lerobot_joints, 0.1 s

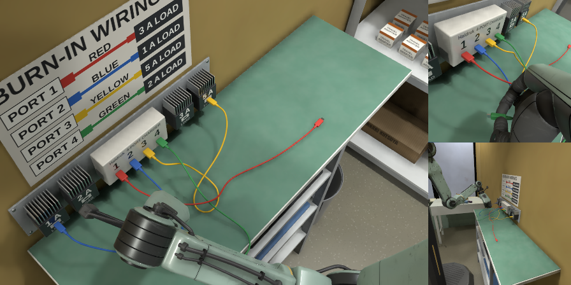R joints 24 11 107 -30 -109 100, 493 -287 73, 34 -2 -94, -62 -75 -20, 0, tips 21 46 128, 25 65 131, 9 54 76, -14 52 68. Torso joints 710. Base. Camera 443 101 928, -12 -55 -82, -98 21 0
{"j1.pos": 23.8, "j2.pos": 11.3, "j3.pos": 106.7, "j4.pos": -30.2, "j5.pos": -109.2, "j6.pos": 100.2, "grip.pos": 0, "thumb_x.pos": 21.1, "thumb_y.pos": 46.2, "thumb_z.pos": 128.0, "index_x.pos": 25.3, "index_y.pos": 65.4, "index_z.pos": 131.0, "middle_x.pos": 8.7, "middle_y.pos": 53.8, "middle_z.pos": 76.1, "ring_x.pos": -13.6, "ring_y.pos": 51.9, "ring_z.pos": 67.5, "t1.pos": 709.8, "forward.pos": 0.0, "left.pos": 0.0, "turn_left.pos": 0.0}

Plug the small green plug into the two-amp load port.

{"j1.pos": 26.7, "j2.pos": 10.9, "j3.pos": 109.8, "j4.pos": -22.8, "j5.pos": -109.7, "j6.pos": 103.9, "grip.pos": 0, "thumb_x.pos": 25.1, "thumb_y.pos": 66.9, "thumb_z.pos": 116.0, "index_x.pos": 29.1, "index_y.pos": 45.7, "index_z.pos": 117.9, "middle_x.pos": 8.8, "middle_y.pos": 53.8, "middle_z.pos": 76.4, "ring_x.pos": -13.6, "ring_y.pos": 51.9, "ring_z.pos": 67.5, "t1.pos": 709.7, "forward.pos": 0.1, "left.pos": 0.0, "turn_left.pos": 0.0}
